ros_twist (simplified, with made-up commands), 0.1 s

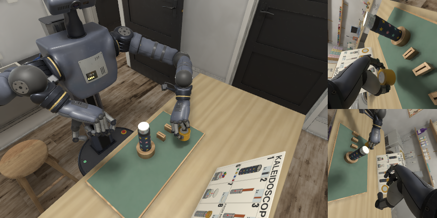R 511 -242 282, 32 -20 -93, 53 85 0, 31, tips 15 16 107, 16 79 108, 7 44 74, -10 40 66, -21 39 59. L 600 76 95, 41 7 -91, -17 99 0, 47, tips 15 -14 125, 24 -76 125, 6 -77 125, -10 -40 61, -21 -40 55. Camera 869 -360 730, -47 54 -70, 75 66 1

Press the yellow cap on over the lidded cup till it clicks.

right_twist: {linear: {x: 0.000, y: 0.000, z: 0.000}, angular: {x: 0.00, y: 0.00, z: 0.00}}
right_gripper: {position: 0.031}
right_thumb: {thumb_x: 0.000, thumb_y: 0.000, thumb_z: 0.000}
right_index: {index_x: 0.000, index_y: 0.000, index_z: 0.000}
right_middle: {middle_x: 0.000, middle_y: 0.000, middle_z: 0.000}
right_ring: {ring_x: 0.000, ring_y: 0.000, ring_z: 0.000}
right_little: {little_x: 0.000, little_y: 0.000, little_z: 0.000}
left_twist: {linear: {x: -0.040, y: -0.060, z: 0.229}, angular: {x: 0.00, y: 0.00, z: 0.00}}
left_gripper: {position: 0.032}
left_thumb: {thumb_x: 0.000, thumb_y: 0.000, thumb_z: 0.000}
left_index: {index_x: 0.000, index_y: 0.000, index_z: 0.000}
left_middle: {middle_x: 0.000, middle_y: 0.000, middle_z: 0.000}
left_ring: {ring_x: 0.000, ring_y: 0.000, ring_z: 0.000}
left_little: {little_x: 0.000, little_y: 0.000, little_z: 0.000}
